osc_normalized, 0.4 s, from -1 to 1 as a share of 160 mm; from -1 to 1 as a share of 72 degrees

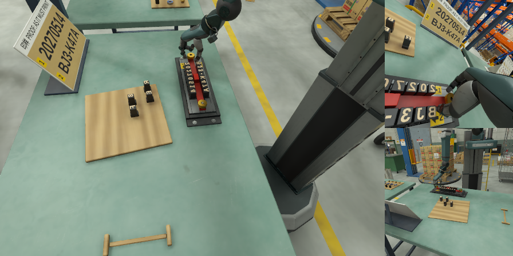R 361 -419 55, 0 0 -100, 56 -83 0, 21, tips 15 21 125, 15 72 125, 6 44 73. Base. Camera 717 200 555, -32 -51 -80, -88 48 4

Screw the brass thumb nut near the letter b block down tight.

[-0.193, -0.107, -0.001, 0.001, 0.001, -0.059, 0.56, 0.000, 0.000, 0.000, 0.001, -0.007, -0.001, 0.000, 0.000, 0.000, 0.000, 0.000, 0.000]
